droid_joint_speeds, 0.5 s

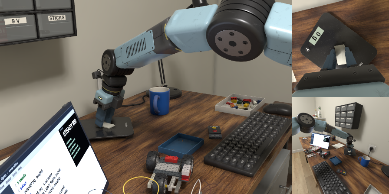R joints -60 71 -40 51 49 49 158, 841 683 789, 25 25 -93, 71 -71 0, 31. Camera -183 699 1180, 94 -15 -29, -17 -99 -3

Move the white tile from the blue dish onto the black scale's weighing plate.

[0.00, 0.01, 0.00, 0.00, 0.00, -0.01, 0.00, 0.71]
